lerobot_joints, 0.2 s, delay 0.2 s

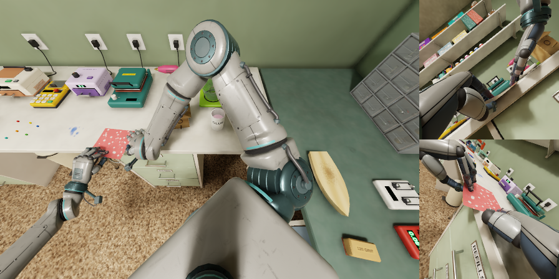R joints 124 13 36 115 -122 -55 140, 534 -22 730, 16 1 -99, 99 6 16, 46, tips 50 84 73, 27 139 94, 4 151 96, -18 141 93, -39 121 81. L joints 72 59 73 93 71 -43 -154, 603 108 762, 55 -64 -54, -34 41 -84, 0, tips 18 -42 121, 22 -56 121, 4 -58 123, -12 -72 120, -28 -73 108. Torso joints 665. Camera 101 -47 1307, 40 -36 -84, -67 -74 0
{"right_j1.pos": 123.9, "right_j2.pos": 12.6, "right_j3.pos": 36.2, "right_j4.pos": 115.5, "right_j5.pos": -122.4, "right_j6.pos": -55.1, "right_j7.pos": 139.9, "right_grip.pos": 49, "right_thumb_x.pos": 49.8, "right_thumb_y.pos": 84.4, "right_thumb_z.pos": 72.5, "right_index_x.pos": 26.5, "right_index_y.pos": 139.1, "right_index_z.pos": 93.6, "right_middle_x.pos": 4.2, "right_middle_y.pos": 151.1, "right_middle_z.pos": 95.5, "right_ring_x.pos": -18.0, "right_ring_y.pos": 141.1, "right_ring_z.pos": 93.1, "right_little_x.pos": -38.5, "right_little_y.pos": 120.6, "right_little_z.pos": 81.0, "left_j1.pos": 72.3, "left_j2.pos": 58.6, "left_j3.pos": 72.9, "left_j4.pos": 92.7, "left_j5.pos": 71.3, "left_j6.pos": -43.4, "left_j7.pos": -154.3, "left_grip.pos": 0, "left_thumb_x.pos": 17.7, "left_thumb_y.pos": -42.2, "left_thumb_z.pos": 121.4, "left_index_x.pos": 21.5, "left_index_y.pos": -55.6, "left_index_z.pos": 121.3, "left_middle_x.pos": 4.2, "left_middle_y.pos": -58.0, "left_middle_z.pos": 123.3, "left_ring_x.pos": -12.4, "left_ring_y.pos": -72.0, "left_ring_z.pos": 119.9, "left_little_x.pos": -27.7, "left_little_y.pos": -73.3, "left_little_z.pos": 107.6, "t1.pos": 664.6}

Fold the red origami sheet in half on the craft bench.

{"right_j1.pos": 123.9, "right_j2.pos": 12.6, "right_j3.pos": 36.1, "right_j4.pos": 115.3, "right_j5.pos": -122.1, "right_j6.pos": -54.6, "right_j7.pos": 139.4, "right_grip.pos": 48, "right_thumb_x.pos": 49.8, "right_thumb_y.pos": 84.3, "right_thumb_z.pos": 72.5, "right_index_x.pos": 26.8, "right_index_y.pos": 138.4, "right_index_z.pos": 94.1, "right_middle_x.pos": 4.4, "right_middle_y.pos": 150.2, "right_middle_z.pos": 97.5, "right_ring_x.pos": -17.2, "right_ring_y.pos": 141.1, "right_ring_z.pos": 93.3, "right_little_x.pos": -38.6, "right_little_y.pos": 120.7, "right_little_z.pos": 80.9, "left_j1.pos": 78.7, "left_j2.pos": 60.7, "left_j3.pos": 70.8, "left_j4.pos": 97.2, "left_j5.pos": 68.2, "left_j6.pos": -31.9, "left_j7.pos": -154.2, "left_grip.pos": 0, "left_thumb_x.pos": 17.8, "left_thumb_y.pos": -43.9, "left_thumb_z.pos": 120.8, "left_index_x.pos": 21.2, "left_index_y.pos": -51.9, "left_index_z.pos": 120.2, "left_middle_x.pos": 4.2, "left_middle_y.pos": -57.5, "left_middle_z.pos": 123.1, "left_ring_x.pos": -12.5, "left_ring_y.pos": -72.0, "left_ring_z.pos": 119.9, "left_little_x.pos": -27.9, "left_little_y.pos": -73.5, "left_little_z.pos": 108.0, "t1.pos": 664.6}
